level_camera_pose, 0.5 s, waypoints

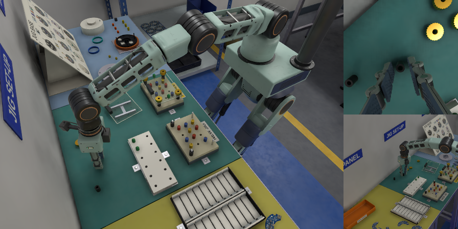R -250 726 403, -10 100 -1, -8 0 100, 28. Base. Camera 756, 0 77 64, 100 0 0
R438682351490600499492500600028 B500500500

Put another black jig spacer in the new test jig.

R438681351490599499492500600000
